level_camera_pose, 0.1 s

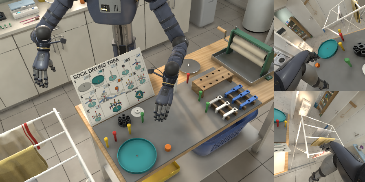R -485 855 974, 0 100 0, -15 0 -99, 96, tips 15 -12 123, 21 106 124, 4 106 125, -13 107 122, -28 104 102. L 65 988 836, -4 99 -13, 38 13 91, 88, tips 15 5 124, 21 -98 125, 3 -98 125, -12 -99 121, -27 -97 106. Base. Camera 1984, -4 71 71, 100 5 0
R379714494500600500485500401096t500500500i500500500m500500500r500500500l500500500 L516747459496599487538513591088t500500500i500500500m500500500r500500500l500500500 B500500500

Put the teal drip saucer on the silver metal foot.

R379714493500600500485500401096 L503751450497599483525517595088l500498500
